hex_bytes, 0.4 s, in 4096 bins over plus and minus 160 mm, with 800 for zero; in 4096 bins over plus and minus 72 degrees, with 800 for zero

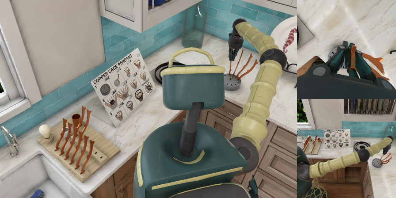R 569 986 1543, 1 100 5, 100 0 -7, 5. Base. Camera 1143, 1 66 75, 100 -1 0

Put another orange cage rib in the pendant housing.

80580386F800800800FFF800800800
